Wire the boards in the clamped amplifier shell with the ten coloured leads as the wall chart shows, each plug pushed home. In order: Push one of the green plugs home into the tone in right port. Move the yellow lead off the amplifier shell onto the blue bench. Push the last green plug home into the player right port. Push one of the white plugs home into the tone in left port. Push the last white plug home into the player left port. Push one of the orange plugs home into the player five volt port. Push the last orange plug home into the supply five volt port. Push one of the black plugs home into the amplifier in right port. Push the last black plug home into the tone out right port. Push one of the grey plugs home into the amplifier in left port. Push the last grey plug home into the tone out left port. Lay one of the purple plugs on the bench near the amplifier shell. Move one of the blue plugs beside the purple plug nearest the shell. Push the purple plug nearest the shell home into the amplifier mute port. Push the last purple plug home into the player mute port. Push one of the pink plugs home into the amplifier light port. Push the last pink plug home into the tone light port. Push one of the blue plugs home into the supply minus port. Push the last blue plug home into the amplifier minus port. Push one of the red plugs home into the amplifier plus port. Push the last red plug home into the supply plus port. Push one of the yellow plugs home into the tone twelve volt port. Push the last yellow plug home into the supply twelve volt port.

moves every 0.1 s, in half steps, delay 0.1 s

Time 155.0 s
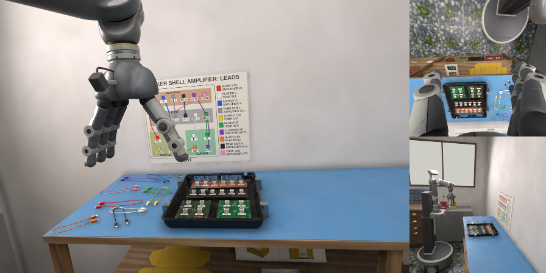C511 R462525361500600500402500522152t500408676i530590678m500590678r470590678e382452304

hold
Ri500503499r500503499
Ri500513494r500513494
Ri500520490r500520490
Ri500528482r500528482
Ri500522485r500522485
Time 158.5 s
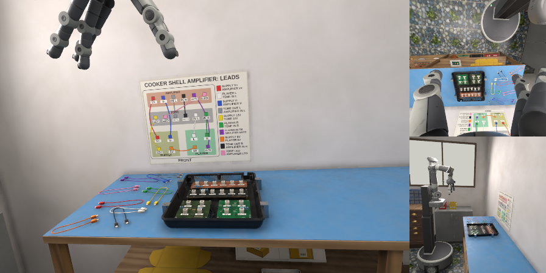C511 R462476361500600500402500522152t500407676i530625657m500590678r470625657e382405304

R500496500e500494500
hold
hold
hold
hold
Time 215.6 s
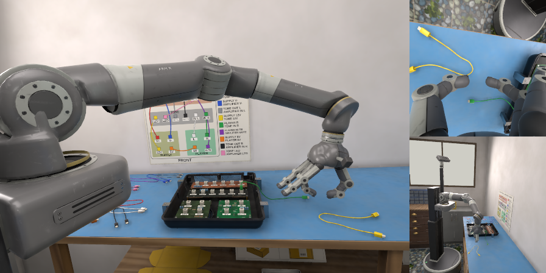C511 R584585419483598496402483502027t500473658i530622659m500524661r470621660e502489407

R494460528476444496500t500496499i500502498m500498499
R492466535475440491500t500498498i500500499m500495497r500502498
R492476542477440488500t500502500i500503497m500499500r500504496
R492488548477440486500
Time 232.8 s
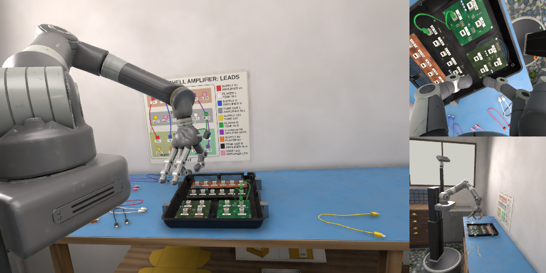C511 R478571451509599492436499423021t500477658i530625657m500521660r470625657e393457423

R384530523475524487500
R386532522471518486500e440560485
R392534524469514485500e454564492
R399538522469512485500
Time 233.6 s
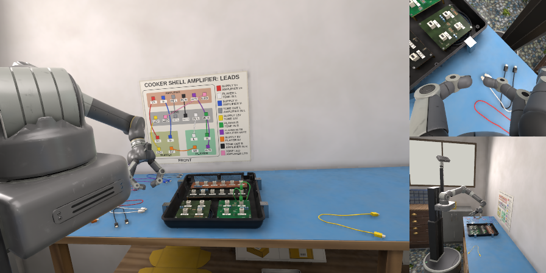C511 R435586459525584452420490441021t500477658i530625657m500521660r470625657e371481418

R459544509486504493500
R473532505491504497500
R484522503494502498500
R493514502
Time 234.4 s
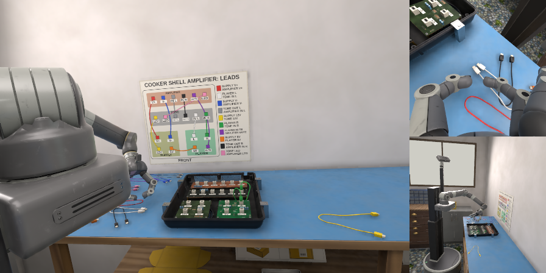C511 R424597461529575440417488445021t500477658i530625657m500521660r470625657e375494423

hold
R499500497500490500500t500504500m500496500
R498502495500478500500t500504498i500498502m500493497r500498502
R493506489500462500500t500503500i500501500m500496500r500501500
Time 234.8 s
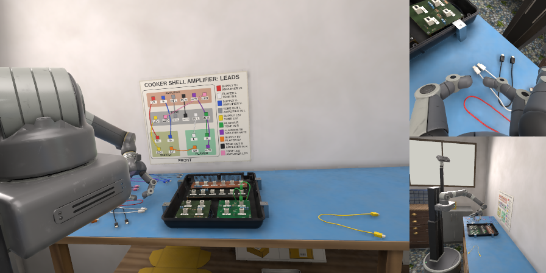C511 R424597460532575442420488441018t500478658i530625657m500519660r470625657e373494422

R492508487500450500500t500504498i500498502m500493496r500498502
R491508484500442500500t500509496i500495504m500487493r500495504
R493510483500442500500t500499500i500499500m500499500r500499500
R496514486501454498500t500499502i500504496m500505504r500503497e438520429
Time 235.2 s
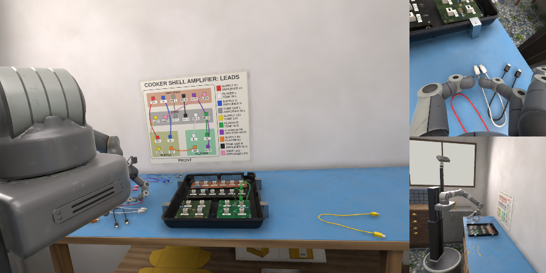C511 R423599458551575458448487415002t500484655i530620661m500509655r470620661e360496410

R499518491501470498500i500503497m500509505r500503497
R501520496501484498500
R505520498i500503497r500503497
R503518499i500507494r500507494
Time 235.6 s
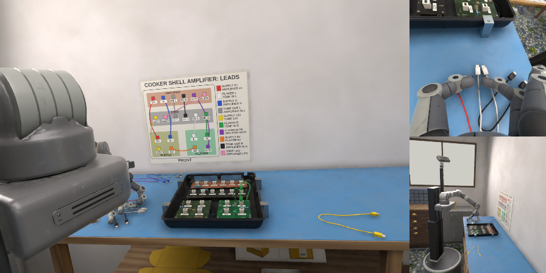C511 R423603456559574469466488407012t500481658i530617664m500516660r470617663e351500400

R502512501
Rr500507494
R501502503502500501500i500504496r500504496
R503502510r500501499
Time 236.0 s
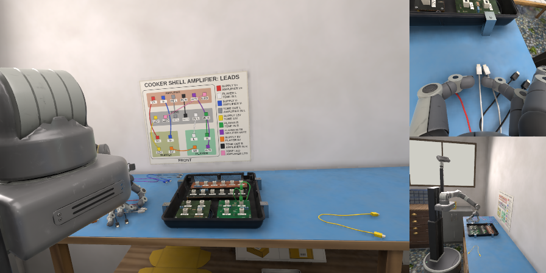C511 R423605457559574469466488407012t500482657i530623659m500517660r470625657e351501400

R504502514i500502498
R505502515t500498501i500504496
R505502515
R505502510
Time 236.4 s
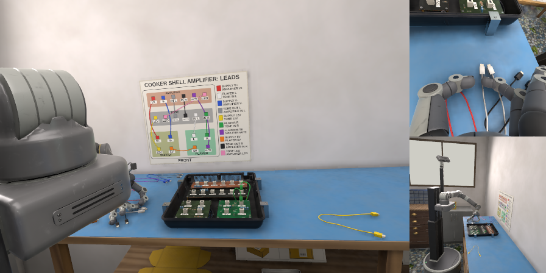C511 R424605459559575469466489407011t500482657i530622660m500517660r470624658e352502402

R504500508i500503497r500502498
R501498503t500497502
R500492500500502500500
R497482497500508500500
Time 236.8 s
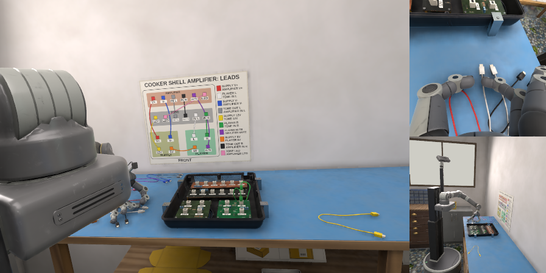C511 R424605460559575469466488407013t500481658i530621660m500517660r470624658e353502403

R495476496500514500500t500500499i500503497r500502498
R492472499500520500500t500501499
R489472500500526500500
R491480501498522499500i500503497
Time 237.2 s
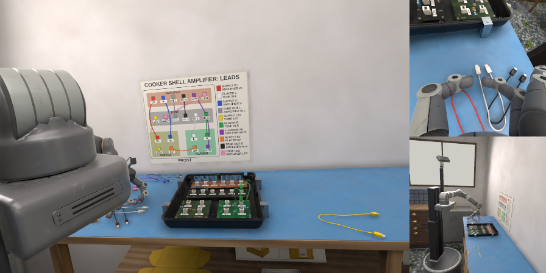C511 R423600460556575464457489411013t500480658i530620661m500517660r470623658e355498405

R496488501498516499500
R498494499i500503497
Ri500503497
Ri500503497
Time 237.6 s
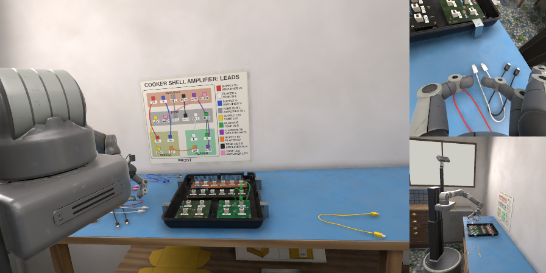C511 R421597460551574457446489417013t500481658i530618663m500517660r470623659e359496409

Ri500503497
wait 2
R503504497500498500500
R508508494500496500500i500506495
R516514491500492500500
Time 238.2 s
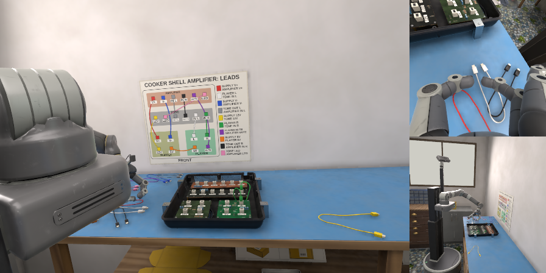C511 R422598460551574457447488416013t500481658i530616665m500517660r470623659e358496409

R521520488502488501500
R524522487502488501500i500505496
R521520488500490500500i500505496
R513518492500494500500i500505496
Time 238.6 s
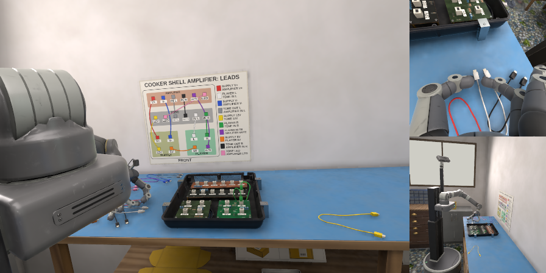C511 R426602457554575462454488412013t500481658i530620662m500517660r470623659e356499406

R508516496i500504496
R503510497
R503506499
hold
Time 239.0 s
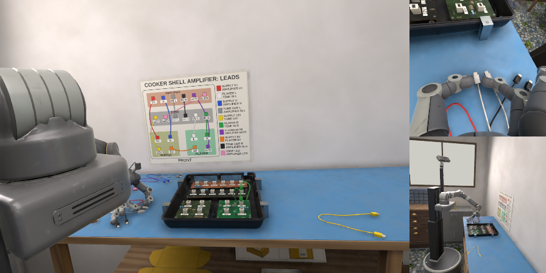C511 R428605456555575462455488411013t500481658i530624658m500517660r470623659e356501406

hold
hold
Rt500505500m500495500r500502498
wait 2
Rt500499500m500500501
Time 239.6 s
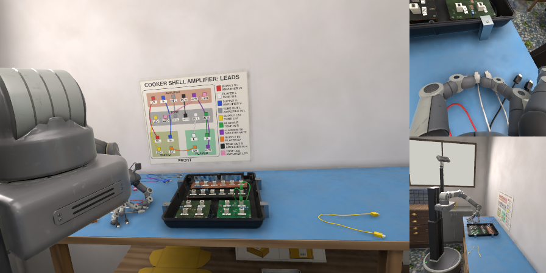C511 R428605456555575462455488411006t500484658i530624657m500514660r470623659e356501406

Rt500501498i500499501m500497498r500501499
Rt500503497i500494505m500493496r500497502
Rt500502499i500493506m500496498r500495504
Rt500502499i500492506m500496498r500495504
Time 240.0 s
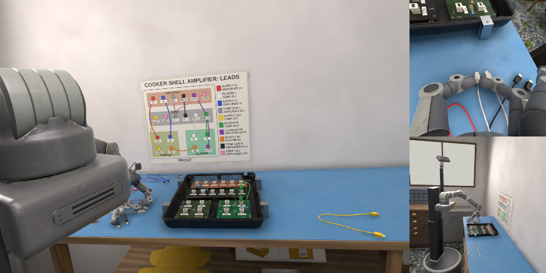C511 R428605456555575462455488411005t500484657i530622659m500513659r470621660e356501406

R500500500t500503499i500492506m500495498r500496503
R502496501t500504498i500492506m500494497r500496503
R502490501i500492505m500493497r500495504
R502478501t500505498i500492505r500496503
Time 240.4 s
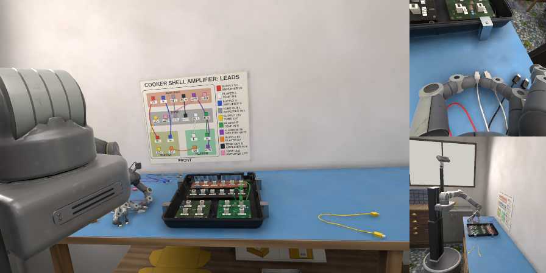C511 R428604456554575462455487412005t500484657i530612667m500512659r470615665e356500406

R500468500i500492505m500492496r500497502
R500470500i500492504m500493497r500498501
R500480500t500503498i500492504m500496498
R500490500i500495502r500503498
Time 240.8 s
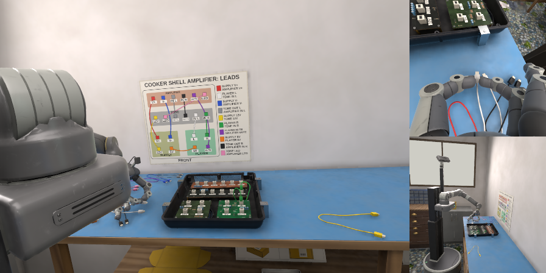C511 R428598456555575463455489411005t500484658i530602672m500512660r470606671e355497405

Rt500503499i500500501r500506496
Ri500502500
hold
R500496500t500504498m500494497
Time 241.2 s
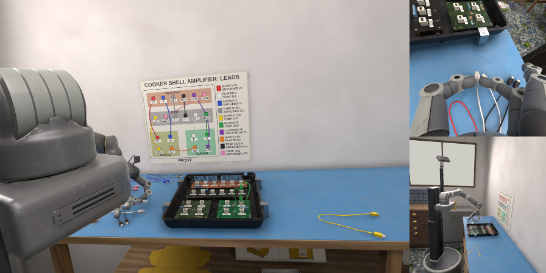C511 R428597456555575463455489411005t500484658i530602673m500512660r470609670e355496404

R501486498501504503500t500505497i500498501m500493496r500501499
R501472496502510505500i500497501m500492496r500499500
R502454494504516508500
R503436491505522510500i500496502
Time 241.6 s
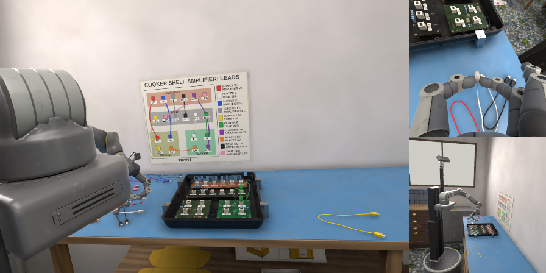C511 R428593456551577461451489414005t500484658i530599674m500512660r470605672e355493405

R507418487508528513500i500496502
R512410485510534514500t500506496m500490495r500505497
R515406482510534514500t500507496m500489494e527414501
R516408478511534512500t500508495m500487493
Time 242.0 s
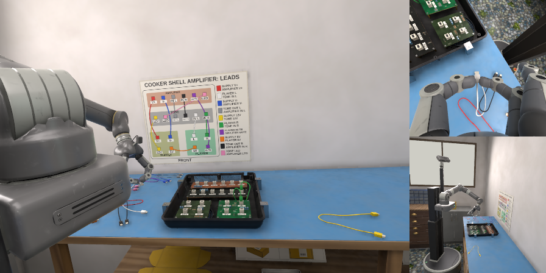C511 R429575453534584457434489426005t500484658i530596676m500512660r470604673e360475406

R519412477511534510500t500509495m500485492
R521416478511532510500t500511494m500484491
R521418478512530508500t500511493m500483490
R520422479511528506500
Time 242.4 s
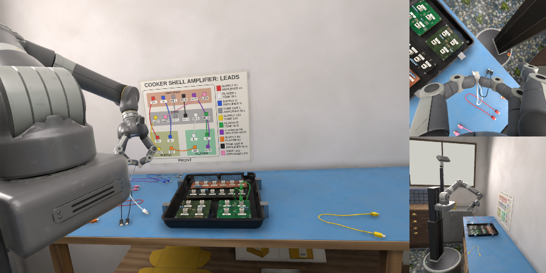C511 R433556448516590460419489443004t500484658i530595676m500512660r470608671e366457404

R517428483511526506500
R516434484511524506500
R515438486509524505500
R513442488508522503500t500509494i500499500m500487492e516464478
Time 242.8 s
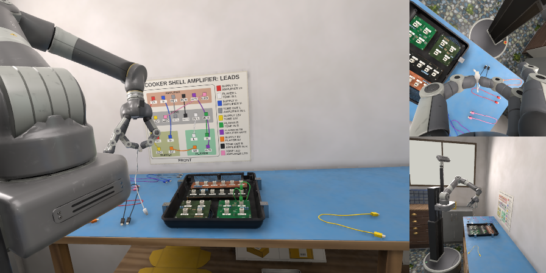C511 R436540444504594466409490459004t500484658i530595676m500512660r470608671e372442398

R510452491508518503500
R507464492506512502500t500510494m500485491
R506474494504508501500t500508495i500499500m500488493
R505484498502506501500t500505497m500492496r500499500
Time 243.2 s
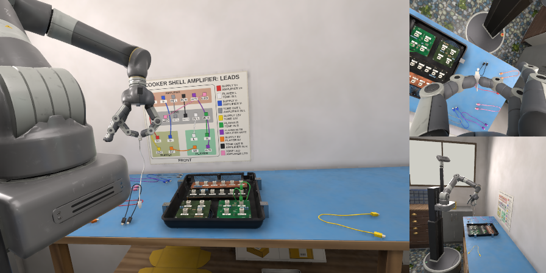C511 R438530442499596472405490470004t500484658i530594676m500512660r470608671e375435393

hold
Ri500501500
R500500500r500496502
Rr500494503
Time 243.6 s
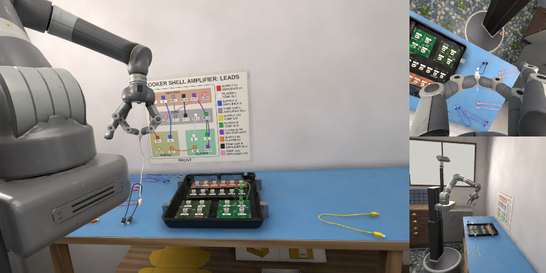C511 R439529442498596472404490472004t500484658i530594676m500512660r470606671e376434392

hold
Rr500495502
Rr500495502
hold
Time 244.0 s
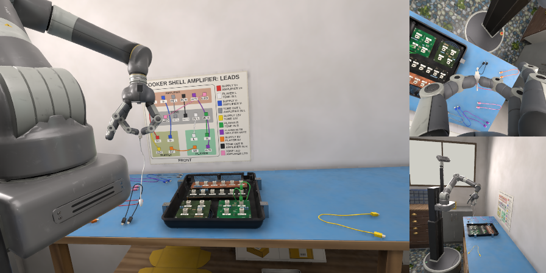C511 R439529442498596472404490472004t500484658i530594676m500512660r470600674e376434392

Rr500496502
hold
hold
R501502503
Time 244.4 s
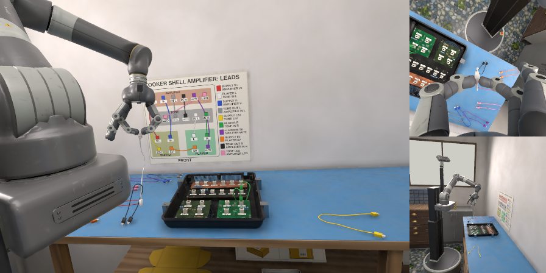C511 R439529442498596472405490472004t500484658i530594676m500512660r470595676e376434392

R504504508
R507506515
R510510520
R511514523
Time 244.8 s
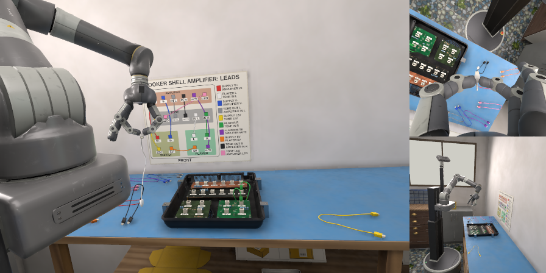C511 R439529444498596472405490472004t500484658i530594676m500512660r470595676e376434394

R513514528
R514514532
R515514535
R515510535
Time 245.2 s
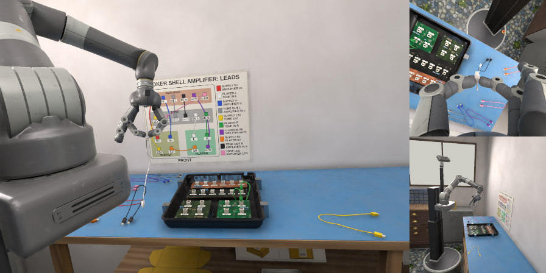C511 R443533451498596472405490472004t500484658i530594676m500512660r470595676e379438400

R516508533
R517504536
R516502538
R516500538
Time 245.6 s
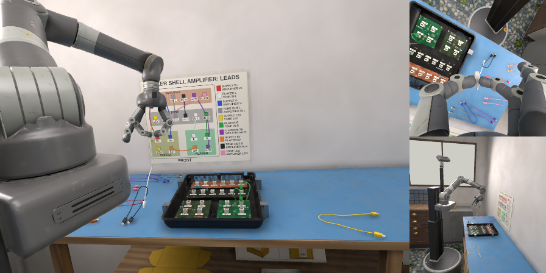C511 R446534459498596472405490472004t500484658i530594676m500512660r470594676e384441407

R515498537
R515498535
R514498532
R512498527
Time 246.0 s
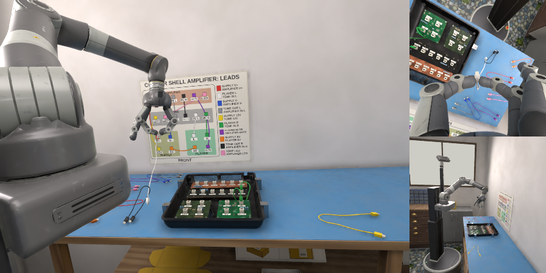C511 R449534467498596472405490472004t500484658i530594676m500512660r470594676e389444413

R510498520
R506500513
R504500508
R501500504
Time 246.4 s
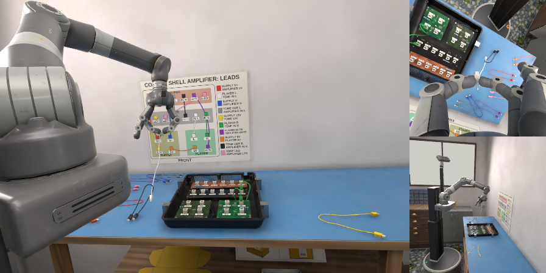C511 R451534471498596472405490472004t500484658i530594676m500512660r470594676e392445416

hold
hold
hold
hold
